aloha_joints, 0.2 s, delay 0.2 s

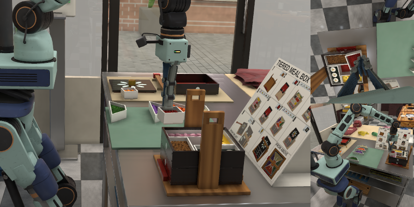R joints 21 45 -40 82 31 64 -76, 427 -407 179, -1 1 -100, -18 98 1, 2. Torso joints 378. Base. Camera 185 -1769 578, 14 95 -28, 99 -14 5
[0.361, 0.793, -0.699, 1.429, 0.533, 1.122, -1.330, 0.02, 0.378, 0.000, 0.000, 0.000]

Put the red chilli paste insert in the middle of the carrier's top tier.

[0.519, 1.060, -0.667, 0.909, 0.591, 1.323, -1.074, 0.00, 0.378, 0.000, 0.000, 0.000]
